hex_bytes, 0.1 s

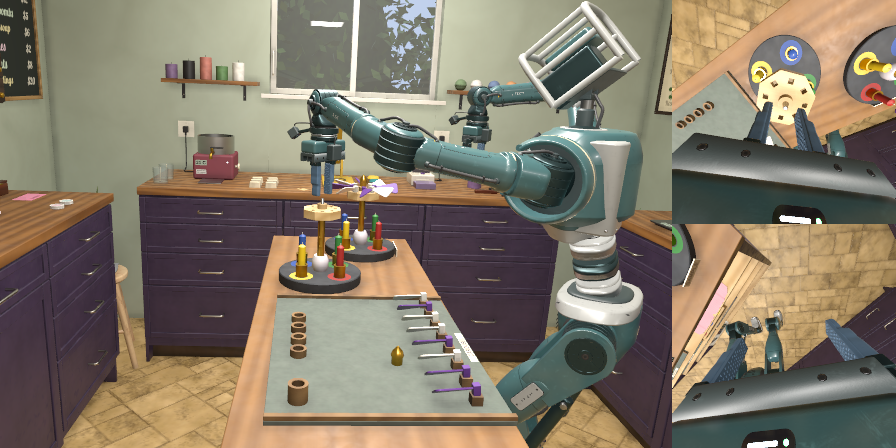R 436 228 1743, 0 100 0, 55 0 84, 110. L -23 253 1349, 0 100 0, 66 0 76, 32. Base. Camera 1368, 1 24 97, 100 -4 0

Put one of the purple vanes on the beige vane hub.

800800800800800800000800800800800800800B55867760852
